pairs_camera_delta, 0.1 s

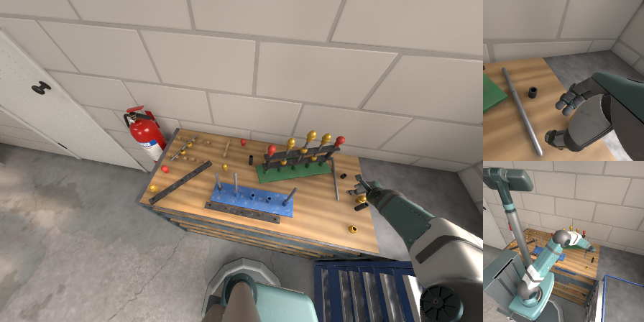R 482 124 690, -20 25 95, 92 -29 27, 36, tips 15 21 125, 24 72 125, 7 73 126. Base. Head 101 58. Camera 759, 0 -53 -85

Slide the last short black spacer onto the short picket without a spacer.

position x=+18 y=-39 z=+38 rotation rx=+3.3 ry=+0.9 rz=-0.9 thumb thumb_x=+0 thumb_y=+0 thumb_z=+0 middle middle_x=+0 middle_y=+0 middle_z=+0 | head pan=-0.2 tilt=+0.0
